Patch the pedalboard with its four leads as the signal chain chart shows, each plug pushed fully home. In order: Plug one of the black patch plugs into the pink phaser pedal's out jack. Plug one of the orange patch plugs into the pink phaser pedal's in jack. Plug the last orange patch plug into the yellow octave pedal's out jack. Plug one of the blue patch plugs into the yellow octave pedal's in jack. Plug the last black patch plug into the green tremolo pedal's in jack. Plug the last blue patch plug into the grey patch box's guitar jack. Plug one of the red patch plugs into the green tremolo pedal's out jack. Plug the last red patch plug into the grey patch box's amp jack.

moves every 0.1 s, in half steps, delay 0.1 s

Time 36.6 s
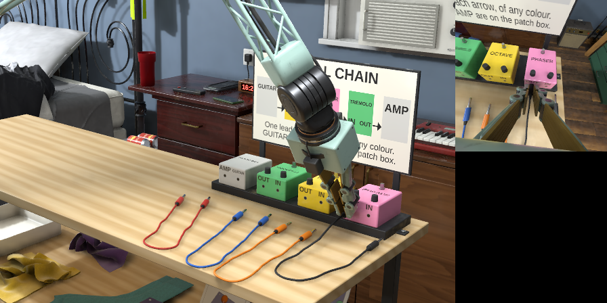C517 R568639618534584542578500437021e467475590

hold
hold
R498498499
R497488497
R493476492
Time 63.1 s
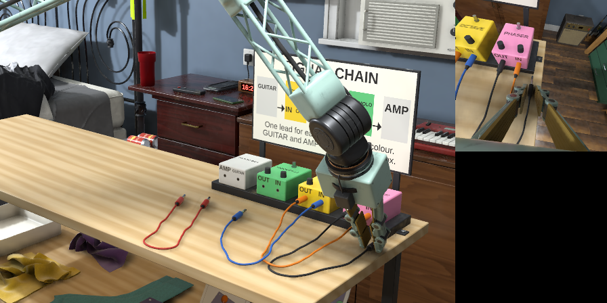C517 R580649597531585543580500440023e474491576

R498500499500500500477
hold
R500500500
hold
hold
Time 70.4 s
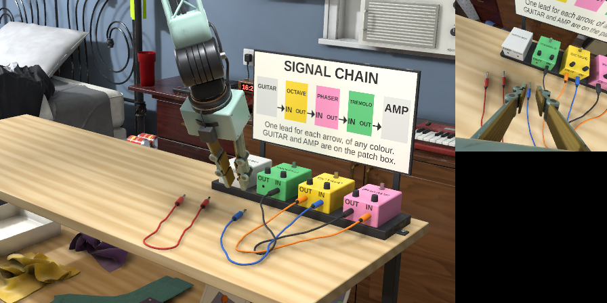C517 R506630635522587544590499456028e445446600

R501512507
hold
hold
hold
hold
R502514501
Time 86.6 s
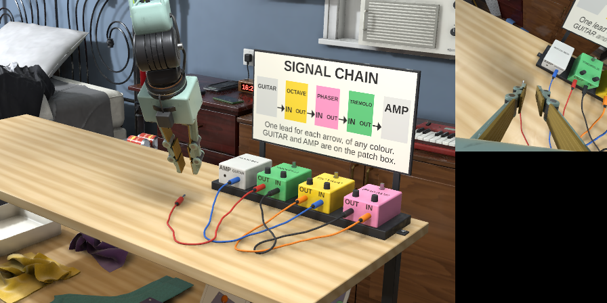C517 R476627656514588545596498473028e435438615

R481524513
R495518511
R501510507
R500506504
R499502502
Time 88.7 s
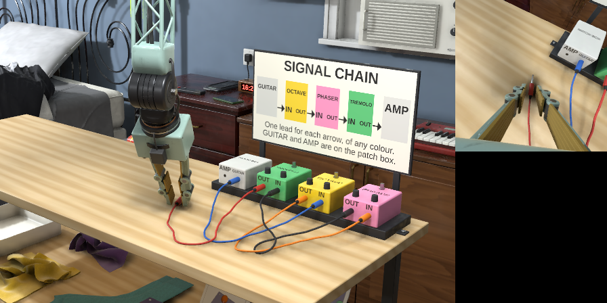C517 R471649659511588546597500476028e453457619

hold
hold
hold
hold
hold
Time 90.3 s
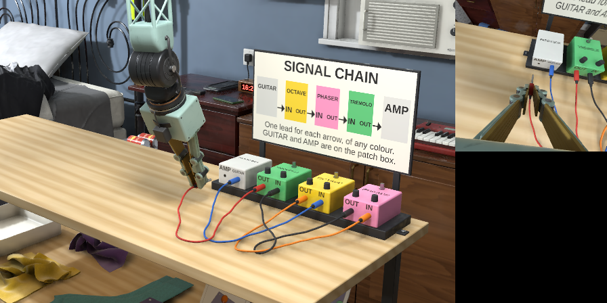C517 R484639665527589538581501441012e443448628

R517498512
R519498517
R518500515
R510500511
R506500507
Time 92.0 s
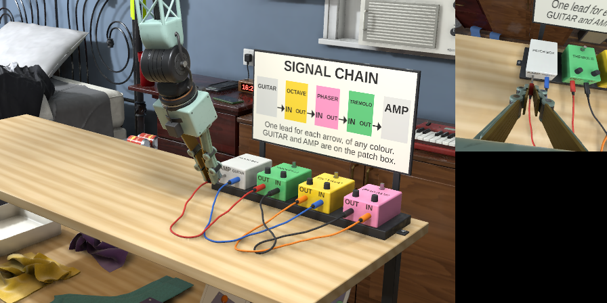C517 R492639673529589536578500437012e442449636

R516500518
R517500521
R519498522
R518498519
R511500514503500497500
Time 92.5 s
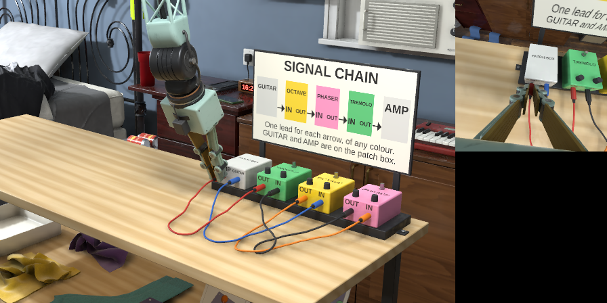C517 R495639678528589535578500437012e442449639

hold
hold
R505498504
R502498501503500497516
R500498500
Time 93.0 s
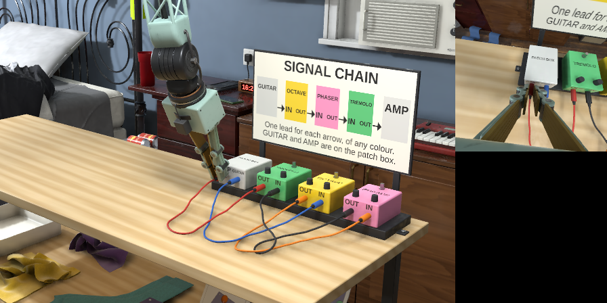C517 R495639678529589535578500437012e442449639

hold
hold
hold
hold
R499498497
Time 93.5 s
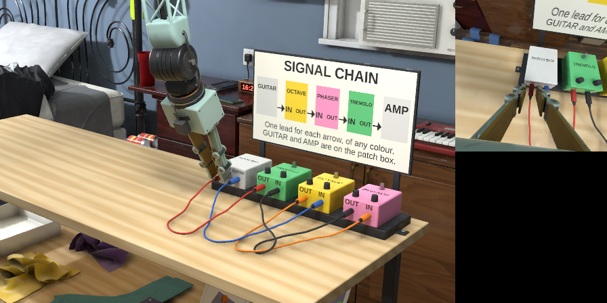C517 R495639678530588536578500437028e443450638

R496486494
R493468490
R482446481
R475430469500500500540
R462422457499500502540
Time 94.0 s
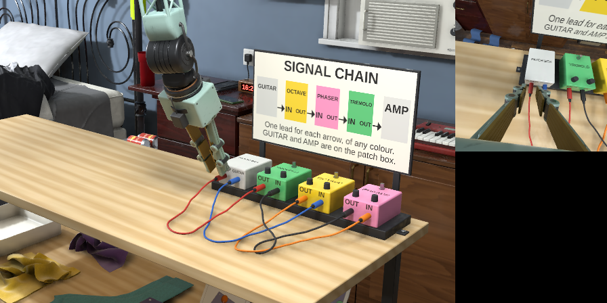C517 R494632675530588537578500437028e437444635

R458422448499500502540
R455428445499500502540
R454436446499498502540
R464452458499498502540
R474468471
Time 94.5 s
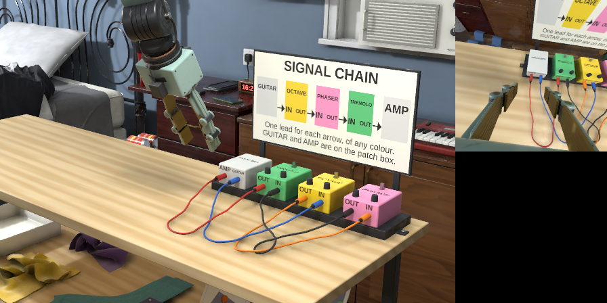C517 R482610660531588536578499437092e415423621

R487486485
R495498496
hold
hold
hold
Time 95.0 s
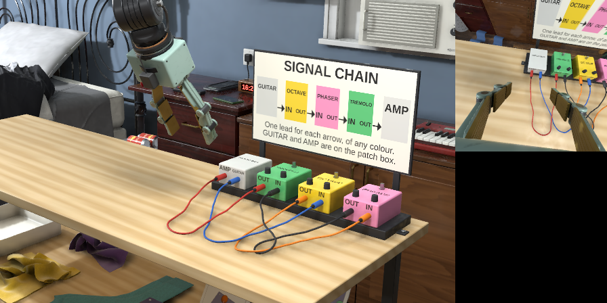C517 R479607657530588536578499437110e412422619

R512500503
R525500507
R539502511
R548502515
R543500513
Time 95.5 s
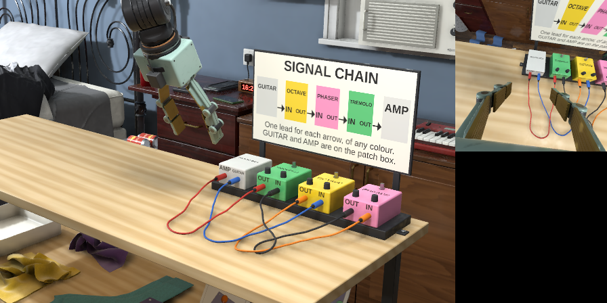C517 R485607659529588536578500437110e415424620

R531498509
R517496506
hold
hold
hold
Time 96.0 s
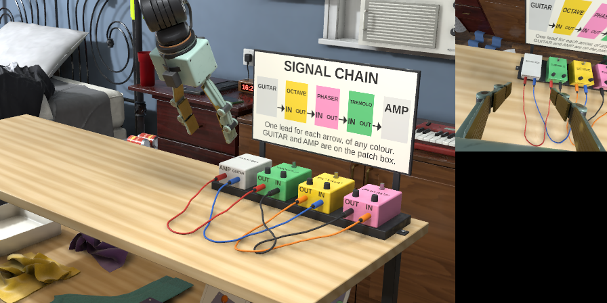C517 R491607661529589536578500437110e417425621

hold
hold
hold
hold
hold
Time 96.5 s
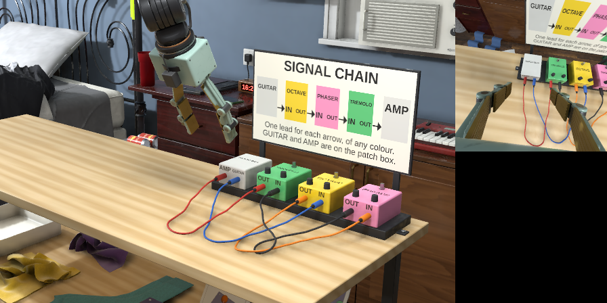C517 R491607661530588536578500437110e417425621

hold
hold
hold
hold
hold
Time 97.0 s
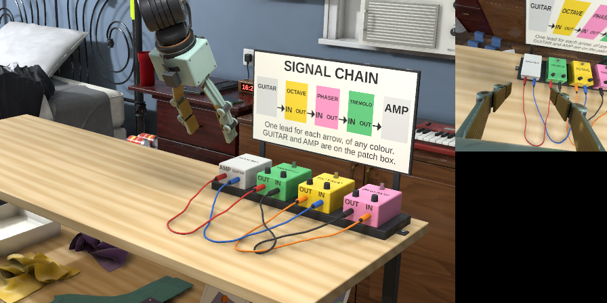C517 R491607661530588536578500437110e417425621

done
